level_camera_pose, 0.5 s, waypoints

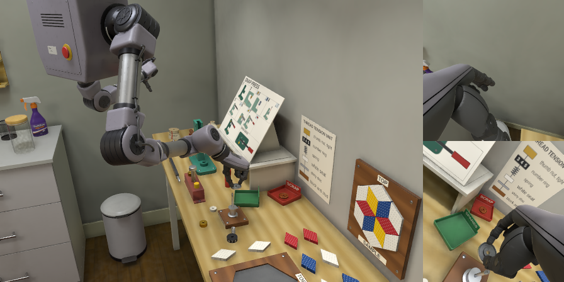R 61 643 1108, 0 100 0, 95 0 30, 10, tips 14 28 124, 22 62 125, 5 44 64, -12 42 57, -28 40 52. L -385 479 1853, 20 92 33, 78 5 -62, 96, tips 15 12 123, 26 -105 124, 5 -106 125, -16 -106 122, -40 -102 103. Camera 779, -2 40 92, 100 4 0
R515661527500600500595500530010t500500500i500500500m500500500r500500500l500500500 L404620713520592533578505438096t500500500i500500500m500500500r500500500l500500500

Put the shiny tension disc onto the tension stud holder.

R511661520500600500596500528000t503521493i498480492
